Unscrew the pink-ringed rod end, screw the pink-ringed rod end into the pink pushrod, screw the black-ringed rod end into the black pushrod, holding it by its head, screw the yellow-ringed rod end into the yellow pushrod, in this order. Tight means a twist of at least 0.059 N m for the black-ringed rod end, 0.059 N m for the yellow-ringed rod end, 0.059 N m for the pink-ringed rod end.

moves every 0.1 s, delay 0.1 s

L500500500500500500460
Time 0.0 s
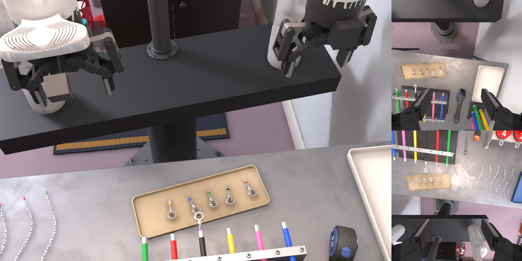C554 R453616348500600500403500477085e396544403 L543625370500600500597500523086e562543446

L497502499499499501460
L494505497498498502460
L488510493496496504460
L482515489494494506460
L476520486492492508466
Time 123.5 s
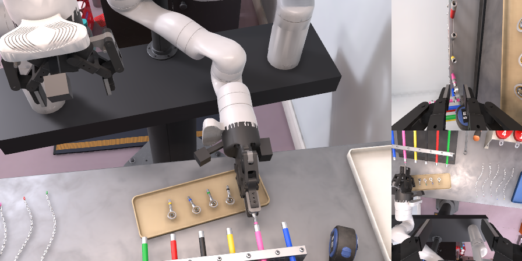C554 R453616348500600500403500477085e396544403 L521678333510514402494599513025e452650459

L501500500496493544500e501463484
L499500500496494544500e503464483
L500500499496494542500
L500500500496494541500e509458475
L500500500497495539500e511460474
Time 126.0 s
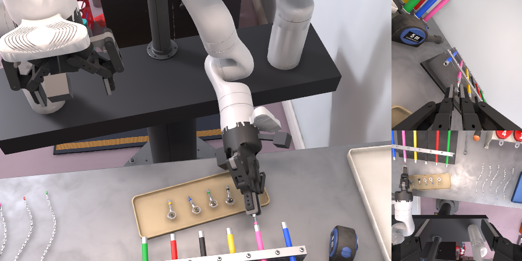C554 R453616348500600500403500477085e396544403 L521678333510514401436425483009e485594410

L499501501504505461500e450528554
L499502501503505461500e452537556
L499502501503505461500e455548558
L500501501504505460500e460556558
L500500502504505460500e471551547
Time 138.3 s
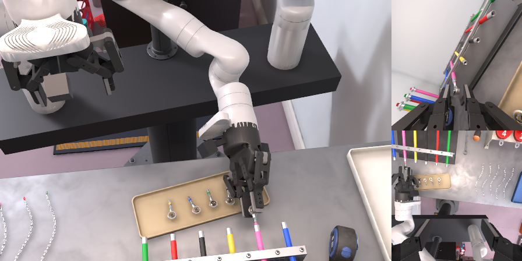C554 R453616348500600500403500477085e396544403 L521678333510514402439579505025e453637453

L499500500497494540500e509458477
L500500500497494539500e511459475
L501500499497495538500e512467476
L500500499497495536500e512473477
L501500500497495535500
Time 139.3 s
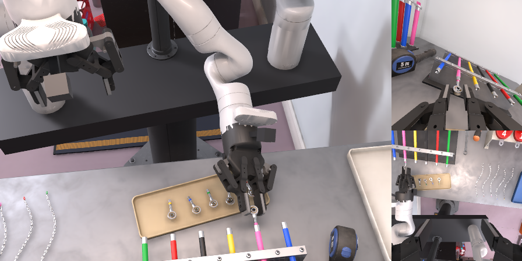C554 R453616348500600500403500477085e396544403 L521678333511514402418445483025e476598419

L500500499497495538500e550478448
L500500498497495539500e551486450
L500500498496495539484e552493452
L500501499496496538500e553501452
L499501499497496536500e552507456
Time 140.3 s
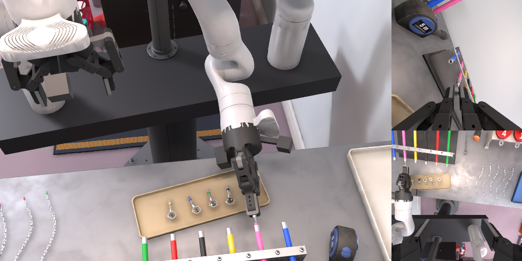C554 R453616348500600500403500477085e396544403 L521678333510514401454413483009e493592402

L500501501504505462500e448515553
L500501501504504462500e450522555
L500501501503504462500e451532555
L500501501503505462500e454543556
L500501501504505461500e457553558
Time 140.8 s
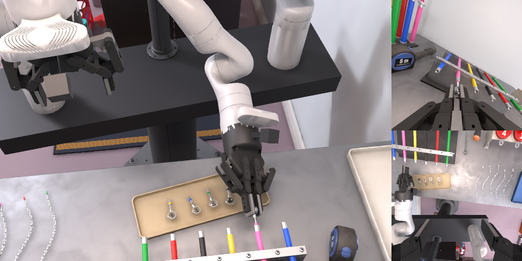C554 R453616348500600500403500477085e396544402 L521678333510514401408465486009e467606430

L500501501504505460500e467552550
L500501501503505460500e479544536
L500501501503506460500e485538527
L500501501503506459500
L500501501503506458500
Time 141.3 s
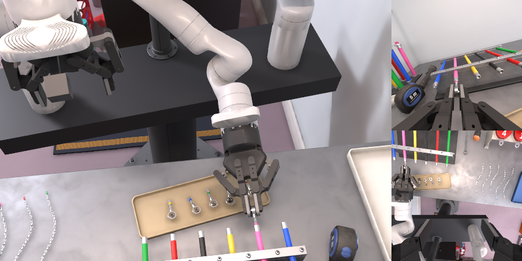C554 R453617348500600500403500477085e396544403 L521678332510514402408538496009e455629448

L500501501504506457500
L500501501504506456500
L500501501504506455500e496545521
L500501501504507453500
L500501501503506458516e501536513
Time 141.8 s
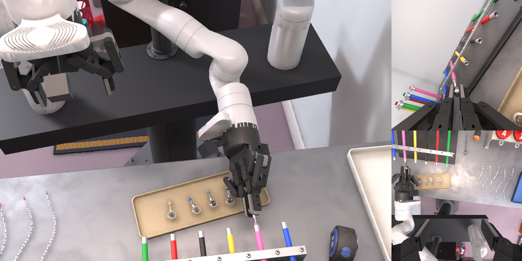C554 R453616348500600500403500477085e396544403 L521678332511514402468594510009e452650459

L500500501502504470500e501516506
L500500501502503482500e500506502
hold
hold
L500500500500500500500
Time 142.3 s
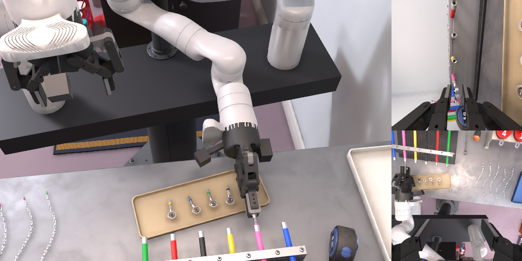C554 R453616348500600500403500477085e396544403 L521678333511514402498599514025e453655461

hold
hold
hold
L500500500499497519500
L500500500497495538500
L500500499496494544500
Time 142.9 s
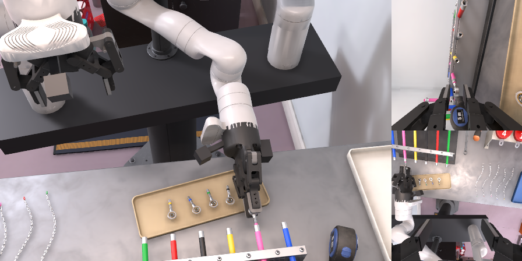C554 R453616348500600500403500477085e396544403 L521678333510514402470595511025e452647458

L501500500496493544500e503462482
L500500500496494543500e505464482
L500500500496495541500e508460476
L501500499497494539500
L500500499497495538500
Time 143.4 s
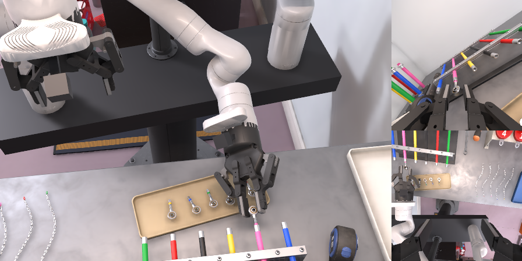C554 R453616348500600500403500477085e396544403 L521678333511514402410543496025e456625446

L499500499496495538500
L500500500497495537500
L500501500497495537500e522462466
L501501500497495538500e534455452
L500500499497495539500e542457446
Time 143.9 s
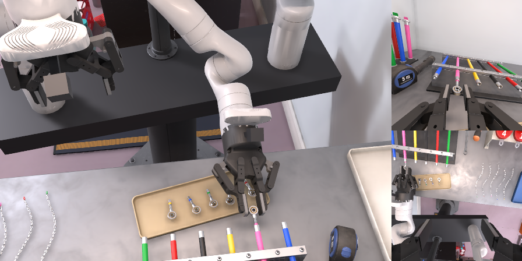C554 R453616348500600500403500477085e396544403 L521679333511514402406470486025e468605429

L500499499497495539500e546464446
L500499498496495538500e548473447
L499500498496495538500e550481449
L499501499497495538500e552488450
L500500499497496538484e553495452
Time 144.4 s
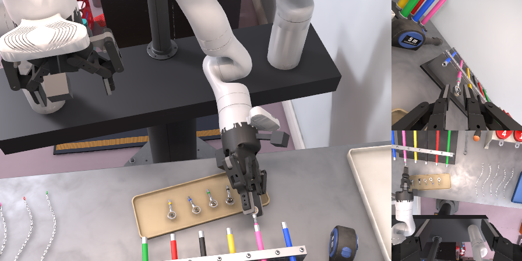C554 R453616348500600500403500477085e396544403 L521678333512514402453413482025e495591402

L500500499496496539500e554502453
L500501499497496533500e548507460
L500502499500500506500e508503492
L500502499502504478500e466498525
L498501500503506465500e448499542
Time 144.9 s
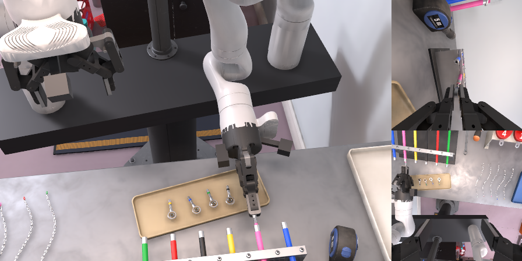C554 R453616348500600500403500477085e396544403 L522678333511514402479404484009e505591393

L498501500504506462500e446504547
L498501501504506462500e446510550
L498502501504506462500e447518552
L498502501504505462500e449526554
L499502501503505462500e451534555
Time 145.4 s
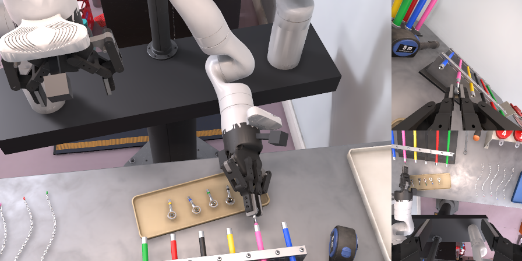C554 R453616348500600500403500477085e396544402 L521678332510514402420442483009e476598419

L499502501504505461500e454544556
L499502501504505460500e458554558
L500502502504506459500e463566558
L500501502504506457500e471572554
L500499502503506455500e482561542
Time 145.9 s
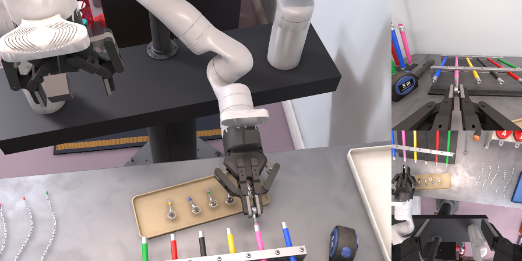C554 R453616348500600500403500477085e396544403 L521679332510515402401513492009e455627447

L500499502503506455500e490549530
L499499502503506459500e495540523
L499499502502505468500
L499499502501503477500
L499499501501503480500
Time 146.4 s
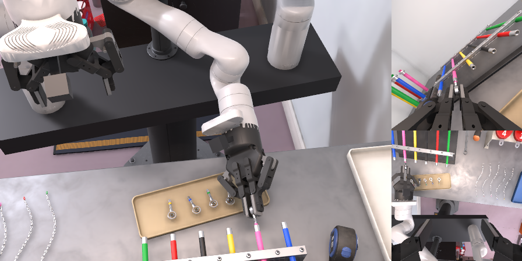C554 R453617348500600500403500477085e396544403 L521678332511514402429570502009e452646457

L499499501502503480500
L499500501502503480497
L499500501501503483507
L499500501501502490500
hold
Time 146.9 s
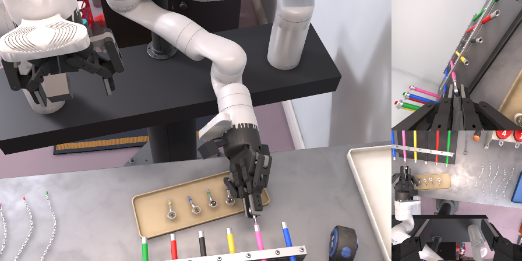C554 R453616348500600500403500477085e396544403 L521678332511514402452587507011e452653460

hold
hold
hold
hold
L499500501500501499514
hold
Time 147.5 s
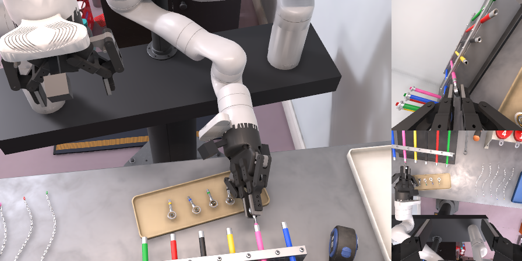C554 R453616348500600500403500477085e396544403 L521678332511514402452588507014e452653460

hold
L501500500500500499500
hold
hold
hold
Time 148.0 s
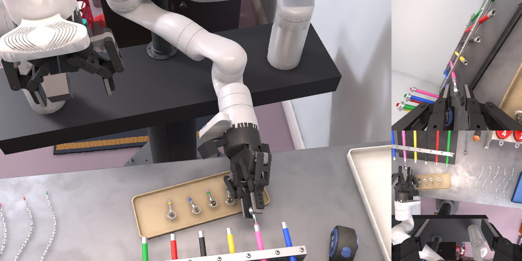C554 R453616348500600500403500477085e396544403 L521678333510514402453588508025e453654460

hold
Le499486497
Le499475492
Le500468489
Le501471489
L499500500e502468487
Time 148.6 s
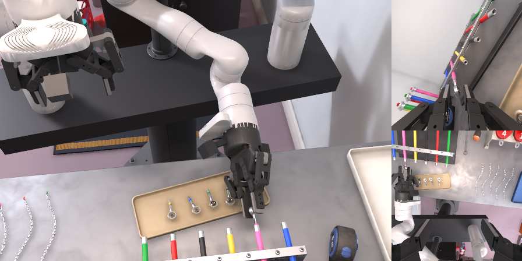C554 R453616348500600500403500477085e396544403 L521678333510514402453588507025e452646457

Le503459482
Le504467484
Le505472485
Le506473484
Le507473483
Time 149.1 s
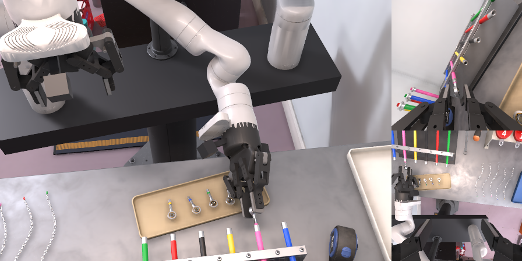C554 R453616348500600500403500477085e396544403 L521678333511514402454588507025e455628448

Le509473482
Le510474481
Le511475481
Le512476480
Le513477480
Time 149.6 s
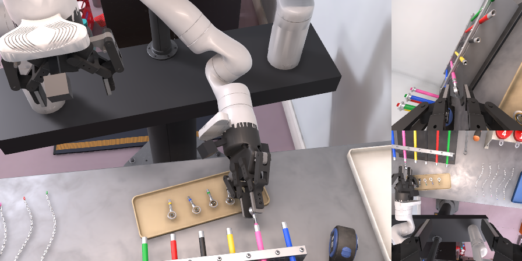C554 R453616348500600500403500477085e396544403 L521678333511514402454588507025e461615438

Le514478479
Le516478478
Le517480478
Le517481478
Le518482478
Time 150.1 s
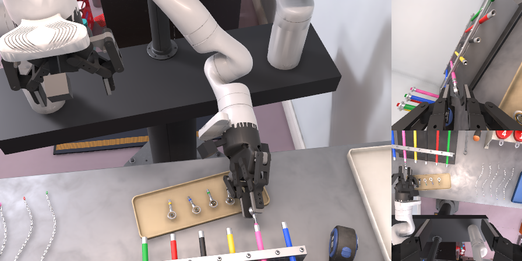C554 R453616348500600500403500477085e396544403 L521678333511514402454588507025e469603427

Le519484477
Le523483474
Le522486476
Le521488478
Le522489477
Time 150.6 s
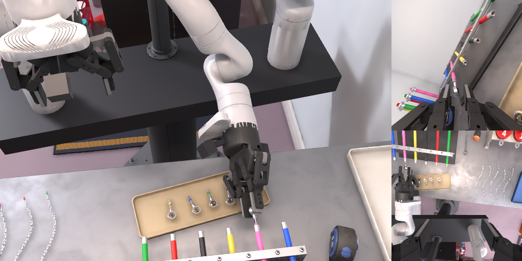C554 R453616348500600500403500477085e396544403 L521678333511514402454588508025e480595415

Le522491477
Le518494482
hold
hold
L500500500
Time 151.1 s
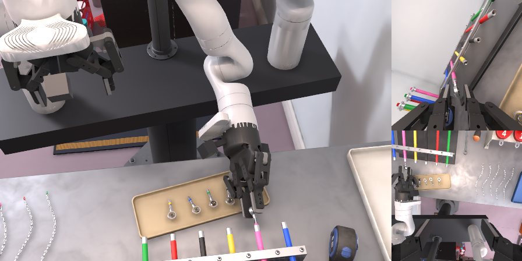C554 R453616348500600500403500477085e396544403 L521678333510514402453588507025e488593408

hold
hold
L500500502
L499499505
L499497509500500501500
R501501500500500500460 L499494511500499502500
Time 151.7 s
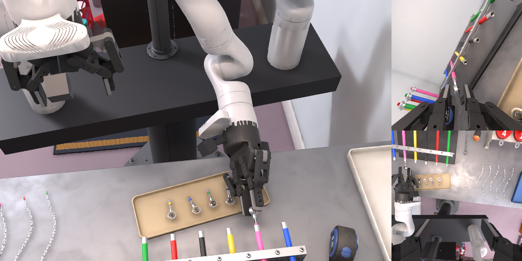C554 R453616348500600500403500477085e396544403 L521678335510514401453588508025e487592409

R504504500500500500460 L501489511500498505500
R508508500500500500460 L502485510499498509500
R516515499500501500500 L508484507498496511500
R524522498500502500460 L514485505497493512500
R530528498500502500463 L521489504497490513500
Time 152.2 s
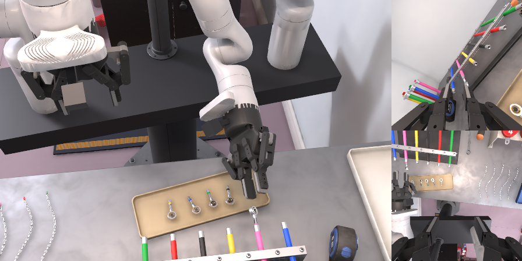C554 R460623348500600500402500479050e399545397 L524670340515513402438579501025e490584413

R534531499 L525493504497489512500
R536534498499502500500 L529496504496488512500e508498493
R536534498 L531497504496487512500
R537534498500502499500 L531497505496487512500
R536534497500502499500 L531497505496487512500
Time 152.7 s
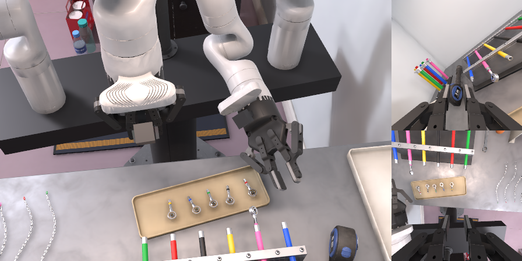C554 R479641347500600500402500482027e411552384 L540667343534512407424561480025e495582410

R536534497499502499500 L530497505496487511500
R536532498499502499500 L530497505496487511500
R536532498499502500500 L530497505497487512500
R535534498500502500500 L530497504497487512500
R534534498500502499500 L529497505497488511500
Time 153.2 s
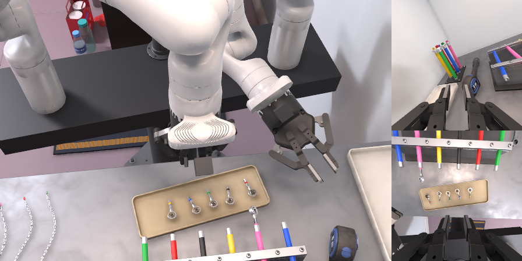C554 R499660347499600501401500486027e428562373 L557666346553515416420541457025e503576409

R529533496 L529497505496488511500
R524532496499501499500 L530497505496487512500
R517531496 L529497505497487512500e526483500
R512527495 L525498505497489510500
R508522496 L521498504498491509500
